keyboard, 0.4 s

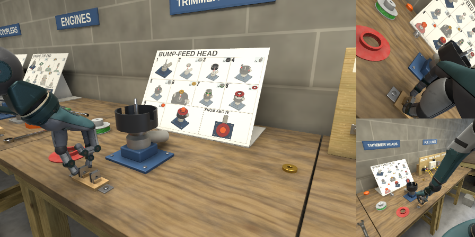R -212 229 440, 7 100 -5, 57 0 82, 8, tips 15 29 125, 15 61 126, 6 43 75. Base. Camera 263, -1 29 96, 100 2 0

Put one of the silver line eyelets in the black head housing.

> a1 r6 w1 x8 thumb 1 10 -3 index 1 -9 -4 middle 0 0 -4
